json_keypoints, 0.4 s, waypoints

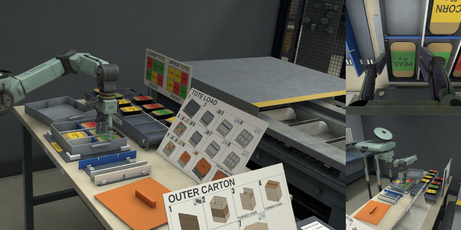R 579 -274 893, -2 0 -100, -1 100 0, 68. Base. Camera -78 -1677 1549, 54 77 -34, 84 -54 9
{"arm": {"points": [581.3, -273.8, 1013.2, 579.7, -317.9, 893.3, 579.1, -230.1, 893.1]}, "base": [0.0, 0.0, 0.000]}

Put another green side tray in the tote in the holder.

{"arm": {"points": [634.7, -141.2, 1048.5, 648.2, -184.0, 928.9, 642.5, -96.3, 929.1]}, "base": [0.1, 0.0, 0.000]}
